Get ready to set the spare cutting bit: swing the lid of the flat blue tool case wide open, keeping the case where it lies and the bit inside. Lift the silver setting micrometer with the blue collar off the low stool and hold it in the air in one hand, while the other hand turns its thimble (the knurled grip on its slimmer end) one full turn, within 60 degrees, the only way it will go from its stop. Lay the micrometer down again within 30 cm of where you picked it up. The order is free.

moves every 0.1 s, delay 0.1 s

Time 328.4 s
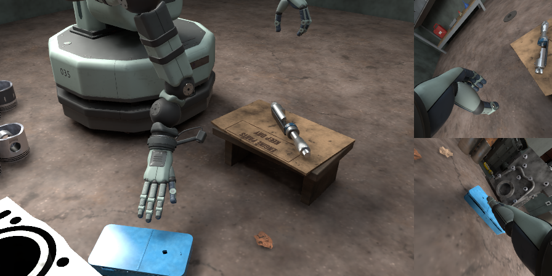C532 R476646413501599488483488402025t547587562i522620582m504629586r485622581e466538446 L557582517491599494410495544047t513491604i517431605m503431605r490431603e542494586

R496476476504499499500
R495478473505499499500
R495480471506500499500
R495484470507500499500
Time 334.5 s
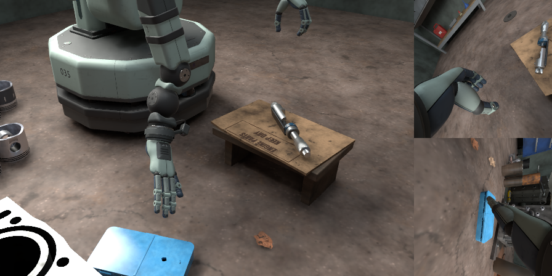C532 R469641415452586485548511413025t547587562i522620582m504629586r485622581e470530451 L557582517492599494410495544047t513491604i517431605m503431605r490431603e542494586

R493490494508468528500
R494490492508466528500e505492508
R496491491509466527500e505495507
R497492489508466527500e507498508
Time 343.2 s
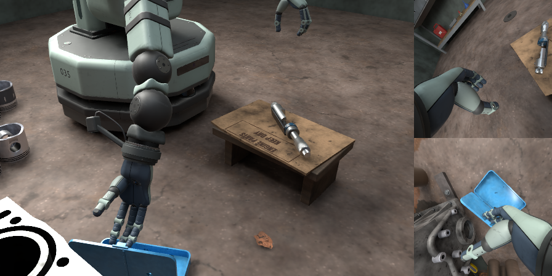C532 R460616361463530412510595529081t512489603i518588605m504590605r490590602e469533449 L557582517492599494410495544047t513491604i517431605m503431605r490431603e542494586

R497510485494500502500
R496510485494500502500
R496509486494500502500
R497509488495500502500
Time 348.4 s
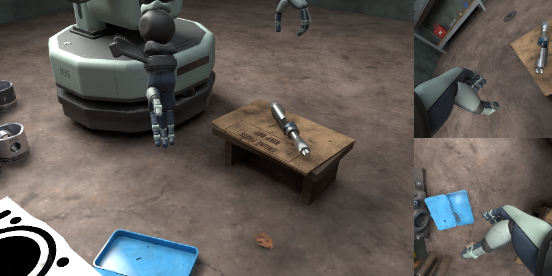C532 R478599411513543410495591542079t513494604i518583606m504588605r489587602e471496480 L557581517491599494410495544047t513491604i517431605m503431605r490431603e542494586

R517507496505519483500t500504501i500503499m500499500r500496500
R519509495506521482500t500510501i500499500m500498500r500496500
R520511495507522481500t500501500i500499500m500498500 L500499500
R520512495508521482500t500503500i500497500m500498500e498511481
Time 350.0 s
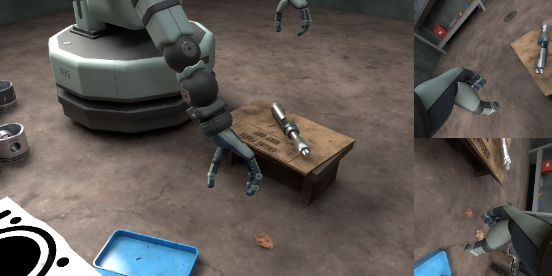C532 R513627400481590461598519498064t512501605i518578605m504577605r489578602e462524446 L557582517492599494410495544047t513491604i517431605m503431605r490431603e542494586

R523524492513520486500
R524525491514520486500
R524525491514518487500
R519522492511515490500
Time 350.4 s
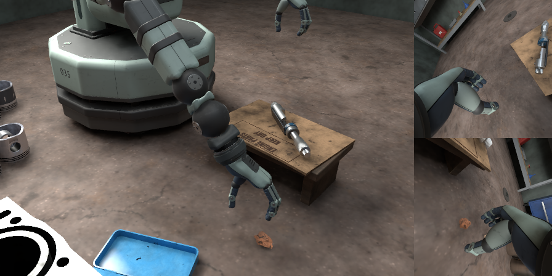C532 R525640397495599488594501466064t512501605i518578605m504577605r489578602e462548443 L557582517492599494410495544047t513491604i517431605m503431605r490431603e542494586

R514517494508512492500
R509508497505507495500
R503501499
hold
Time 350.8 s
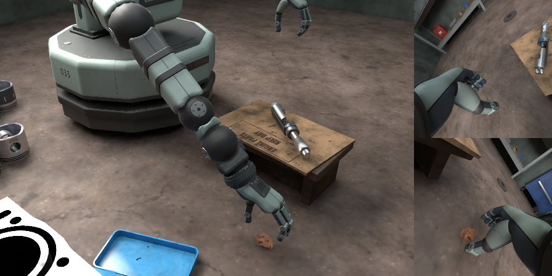C532 R531646395503600500588497453064t512501605i518578605m504577605r489578602e463559445 L557582517492599494410495544047t513491604i517431605m503431605r490431603e542494586

hold
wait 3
R500498500
hold
hold
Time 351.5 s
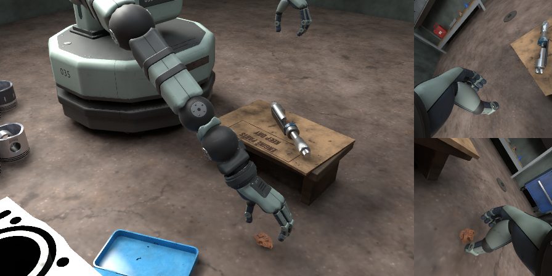C532 R531646395503600499588497453064t512501605i518578605m504577605r489578602e463559445 L557582517492599494410495544047t513491604i517431605m503431605r490431603e542494586

hold
R501506502500502500500
R502512504500503501500
R501515503501503501500
R500512501
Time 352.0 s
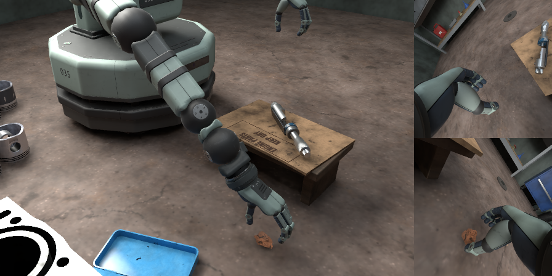C532 R531649395503600500587498451064t512501605i518578605m504577605r489578602e464562446 L557582517492599494410495544047t513491604i517431605m503431605r490431603e542494586

R499510501
R500506501
hold
hold
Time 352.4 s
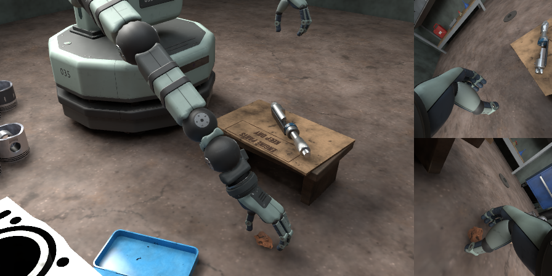C532 R532654396502600500586498449064t512501605i517578605m504577605r489578602e465570450 L557582517492599494410495544047t513491604i517431605m503431605r490431603e542494586

hold
R499499500
hold
R499500500
hold
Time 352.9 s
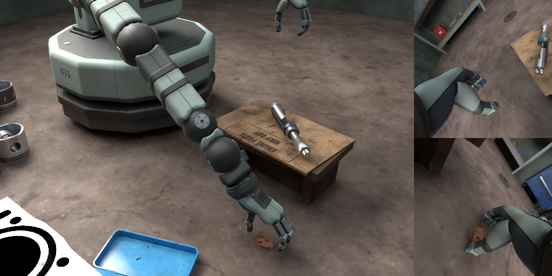C532 R531654396502600500586498449064t512501605i518578605m504577605r489578602e465570450 L557582517492599494410495544047t513491604i517431605m503431605r490431603e542494586

R500500501
hold
R499500501
R499500501
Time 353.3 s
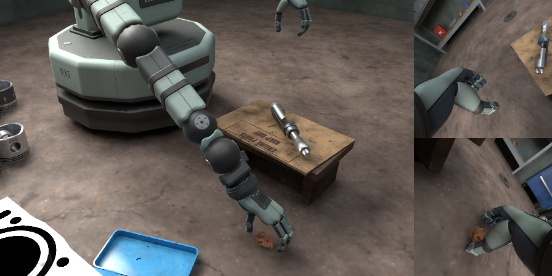C532 R532654396502600500586498449064t512501605i518578605m504577605r489578602e465571450 L557582517492599494410495544047t513491604i517431605m503431605r490431603e542494586

R499500500
R500500500
R500500501t500502500i500495501m500497500r500496500
Rt500505500i500491501m500493500r500492500
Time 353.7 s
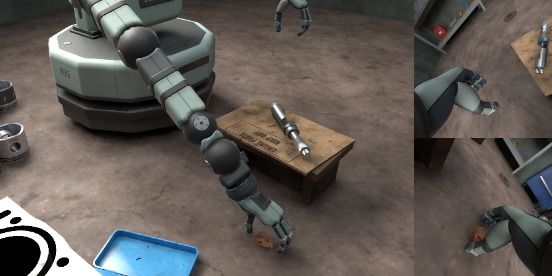C532 R531655396502600500586498449064t512501605i517578605m504577605r489578602e465572451 L557582517492599494410495544047t513491604i517431605m503431605r490431603e542494586

Rt500509500i500489500m500490500r500489500
Rt500510500i500489500m500489500r500489500
Rt500510500i500497500m500495500r500495500
Rt500508500i500496500m500495500r500496500
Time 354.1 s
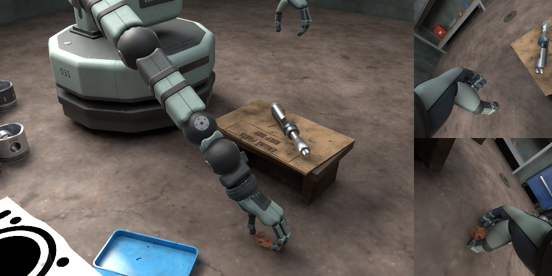C532 R531655396502600500586498449043t513510605i517565605m504566605r489566602e465572451 L557582517492599494410495544047t513491604i517431605m503431605r490431603e542494586

Rt500503500i500497500m500497500
Rt500499500i500499500m500499500r500498500
Rt500504499i500496499m500498499
hold
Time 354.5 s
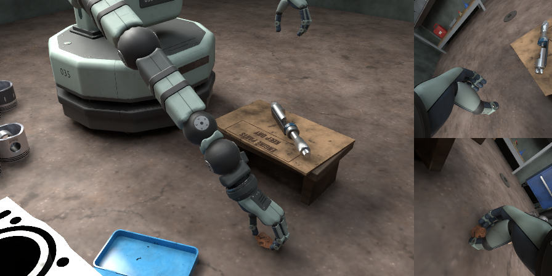C532 R532655396502600500586498449037t513514605i517563606m504564605r489563602e465572451 L557582517492599494410495544047t513491604i517431605m503431605r490431603e542494586

R499500501m500498500
hold
Rt500502500i500499500m500498500r500497500
R499501501t500501500m500499500r500499500
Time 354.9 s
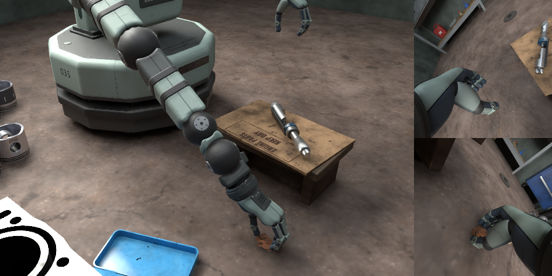C532 R531655396502600500586498449030t513519604i517560605m504562605r489563602e465572451 L557581517492599494410495544047t513491604i517431605m503431605r490431603e542494586

Rr500495500
R499500501t500499500r500494500
hold
Ri500502500r500504500
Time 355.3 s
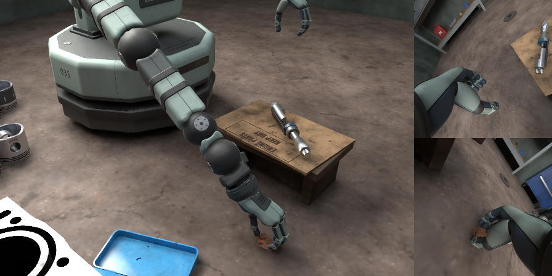C532 R532655396502600500586498449030t513518604i517559605m504562605r489557602e465573451 L557582517492599494410495544047t513491604i517431605m503431605r490431603e542494586

Ri500500501r500499500
hold
hold
R498500502500502500500t500502500m500499500
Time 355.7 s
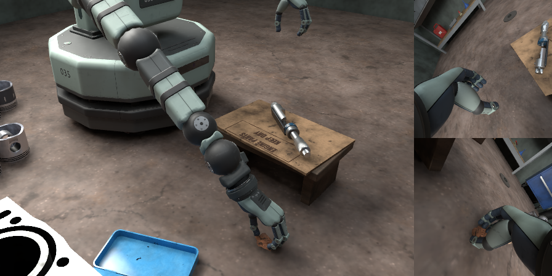C532 R532655396502600500586498449030t513518604i517559606m504562605r489556602e465573451 L557582517492599494410495544047t513491604i517431605m503431605r490431603e542494586

R497500503501505500500t500501500
R495499503502509500500i500499499m500498500r500499500
R495500504502511499500
R496500504502512499500i500501500r500506500
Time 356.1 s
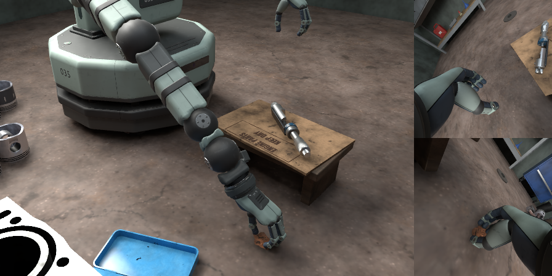C532 R530655396503600501581498441029t513519604i517559605m504562605r489555602e465568449 L557582517492599494410495544047t513491604i517431605m503431605r490431603e542494586

R496500503502514499500i500500501r500499500
R495500503502515498500i500502500m500499500r500506500
R495500503502516498500i500499500r500501500
R496500503502516498500i500501499r500504500
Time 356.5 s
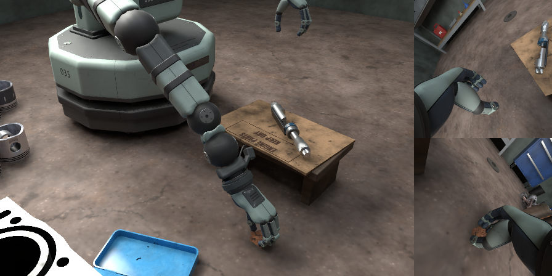C532 R529655398506600503567498425029t513519604i517559605m504561605r489558602e465562447 L557582517492599494410495544047t513491604i517431605m503431605r490431603e542494586

R497500503502515498500i500499500m499498500r500495500
R496500502502514498500i500501500m500499500r500502500
R497500502502513498500t500499500i500502500
R500499500500500500500i500502500m500501500
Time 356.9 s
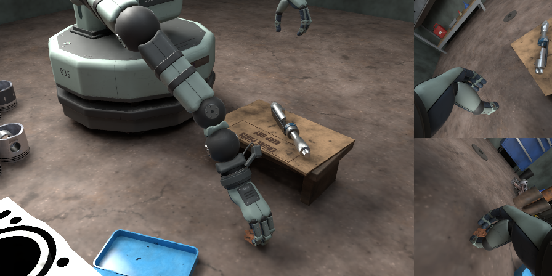C532 R527655399510599504548498413029t513519604i517559605m504561605r489558602e466560447 L557581517492599494410495544047t513491604i517431605m503431605r490431603e542494586

Rr500504501
Rr500504501
hold
hold
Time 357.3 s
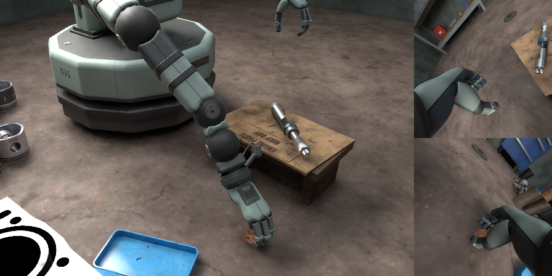C532 R528655399509599504551498414031t513518604i517561605m503561605r489562602e466560447 L557582517491599494410495544047t513491604i517431605m503431605r490431603e542494586

hold
hold
hold
R500499500500501500500t500503500i500497500m500497500r500496500
R499499501500502500500t500502500i500499500m500499500r500494500
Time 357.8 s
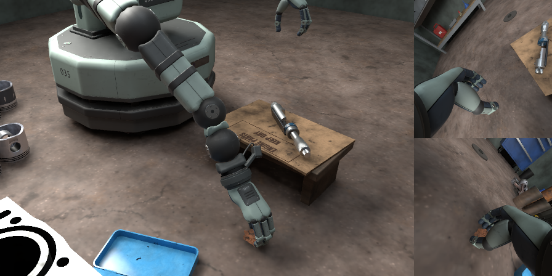C532 R528655399510599504551498414031t513518604i517561605m503561605r489563602e466560447 L557582517491599494410495544047t513491604i517431605m503431605r490431603e542494586

R499500501500503500500t500504500i500498500
R499500501500504500500t500501500m500498500r500500499
R498500501500505500500t500501500m500499500r500499500
R498499501500505500500t500503500i500498500
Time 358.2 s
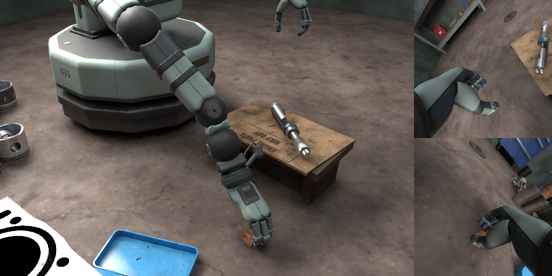C532 R527655399510599503547498412026t513521604i517559605m503560605r489559602e466561447 L557581517492599494410495544047t513491604i517431605m503431605r490431603e542494586

R499499502500505500500m500499500r501500500
R499499502500505500500r500499500
R499500501t500503500i500498500m500498500
R499500501500502500500
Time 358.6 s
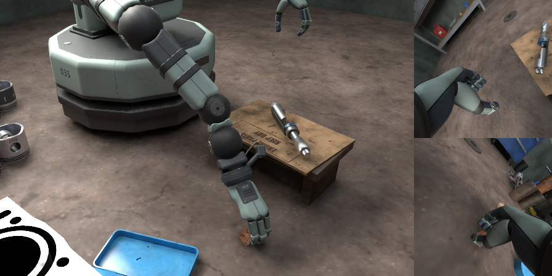C532 R527655399510599503539499408022t513523604i517557605m503558605r490559602e467560448 L557582517491599494410495544047t513491604i517431605m503431605r490431603e542494586

Ri500498500
Rm500499500
hold
Rt500499500
Ri500501500
R499499500t499498500i500502500m500501500r500500499
R500498500t499498500r500499500
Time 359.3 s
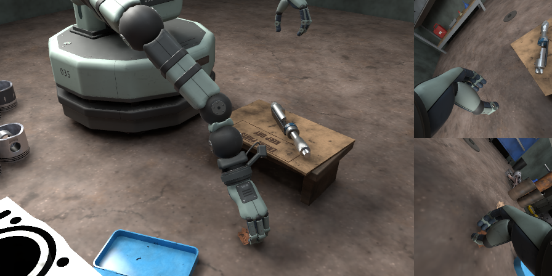C532 R526655399510600502538499408020t513524604i517556605m503556605r489559602e467560448 L557582517491599494410495544047t513491604i517431605m503431605r490431603e542494586

R500496500t499494500i500505500m500505500r500503500
R500494500t500497500i500502500m500502500r500501500
R499490499t500495500i500505500m500504500r500504500
R498485498t500498500i500501500m500501500r500501500
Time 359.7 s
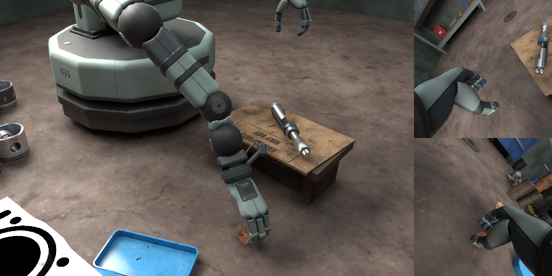C532 R526653399510600503538499408027t512520604i517559605m503560605r489560602e467559448 L557582517491599494410495544047t513491604i517431605m503431605r490431603e542494586

R496477497499497499500t500495500i500505500m500504500r500504500
R494470496499494499500t500498500i500501500m500501500r500501500
R491462496500491500500t500495500i500504500m500504500r500504500
R487456497500489501500t500498500i500501500m500502500r500502500
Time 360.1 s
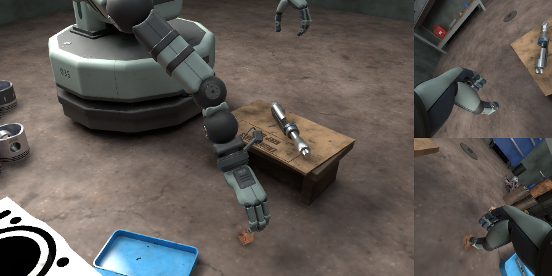C532 R524643398510599502544498410034t512516604i517563605m503563605r489563602e463550444 L557582517492599494410495544047t513491604i517431605m503431605r490431603e542494586

R482452499500488500500t500495500i500505500m500505500r500505500
R477451502500488500500t500493500i500507500m500507500r500507500
R473452505500489500500t500490500i500510500m500510500r500510500e458460491
R470454508501489500500t500489500i500510500m500510500r500510500e454465494
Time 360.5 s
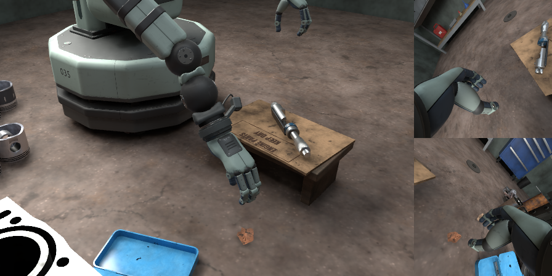C532 R516622398510599504559497419046t512510604i517569605m503569605r489569602e450530438 L557582517491599494410495544047t513491604i517431605m503431605r490431603e542494586

R466459511501490501500e453469498
R465461515500491501500
R467466517500493500500
R468470516500494500500
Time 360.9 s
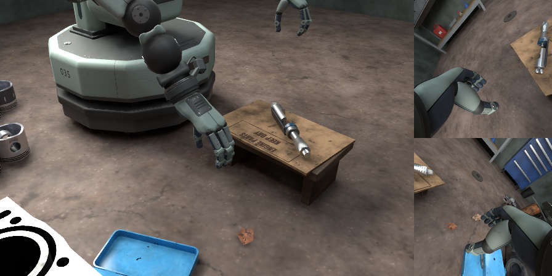C532 R501605404509599505570498428063t512501604i517577605m503577605r489577602e429515437 L557582517491599494410495544047t513491604i517431605m503431605r490431603e542494586

R474476513500496501500
R480481511500498501500
R487488507
R492493504
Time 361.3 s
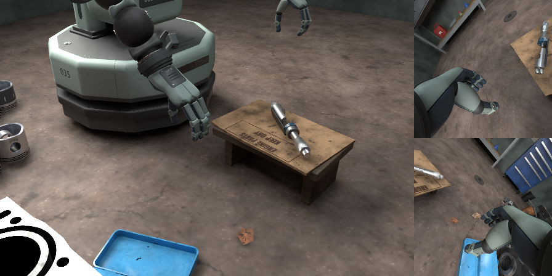C532 R491595410508599506573498432064t512501604i517577605m503577605r489577602e413509440 L557581517492599494410495544047t513491604i517431605m503431605r490431603e542494586

R497496502
R499498501
hold
hold
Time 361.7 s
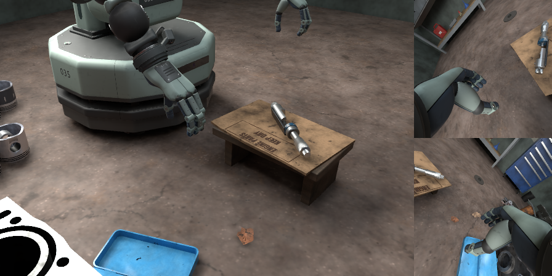C532 R490594410508599506573498432064t512501604i517577605m503577605r489577602e410508441 L557581517492599494410495544047t513491604i517431605m503431605r490431603e542494586

hold
hold
hold
hold
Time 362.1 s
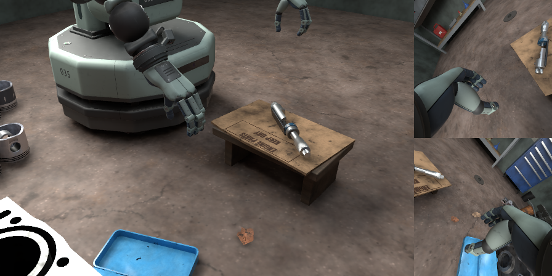C532 R490594410508599506573498432064t512501604i517577605m503577605r489577602e410508441 L557581517492599494410495544047t513491604i517431605m503431605r490431603e542494586

hold
hold
hold
hold
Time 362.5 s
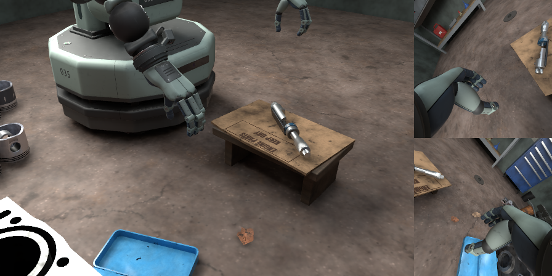C532 R490594410508599506573498432064t512501604i517577605m503577605r489577602e410508441 L557581517492599494410495544047t513491604i517431605m503431605r490431603e542494586

done
